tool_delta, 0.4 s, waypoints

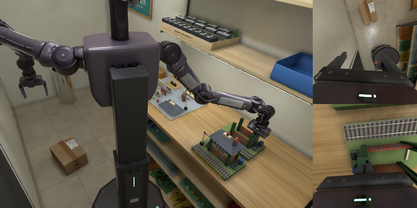R 608 885 886, -2 100 0, -59 -1 81, 4. L -689 767 1091, 0 100 0, 95 0 31, 110. Base. Camera 941, 3 59 81, 100 -5 0

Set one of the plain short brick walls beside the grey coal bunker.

R500501504500500500516 L500499500500500500500 B500500500
